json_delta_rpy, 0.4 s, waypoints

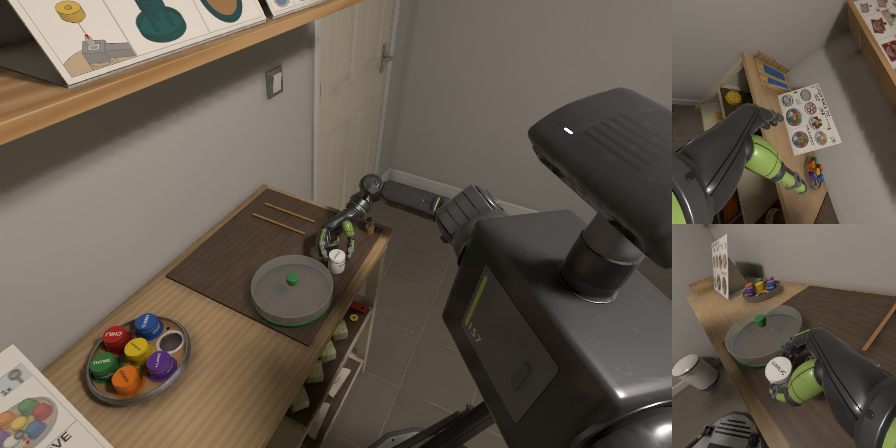R 211 -481 52, 13 75 -65, 99 -17 1, 40, tips 15 17 124, 24 73 125, 6 73 125, -10 41 63, -21 39 57. L 391 305 300, 45 -89 -9, -84 -45 30, 96, tips 15 12 123, 21 -106 124, 4 -106 125, -13 -107 122, -28 -104 102. Base. Camera 404 241 795, -19 -74 -64, -98 21 4

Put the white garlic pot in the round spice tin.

{"right": {"position": {"x": 15.5, "y": 6.6, "z": 54.6}, "rotation": {"roll": 0.0, "pitch": 0.0, "yaw": -2.6}, "grip": 0.27, "thumb": {"thumb_x": 1.0, "thumb_y": 16.4, "thumb_z": -2.8}, "index": {"index_x": -1.1, "index_y": -9.9, "index_z": -2.1}, "middle": {"middle_x": 0.1, "middle_y": -7.8, "middle_z": -2.0}, "ring": {"ring_x": 0.0, "ring_y": 0.0, "ring_z": -3.9}, "little": {"little_x": 0.1, "little_y": 0.2, "little_z": -3.2}}, "left": {"position": {"x": 0.0, "y": -0.2, "z": 0.1}}}
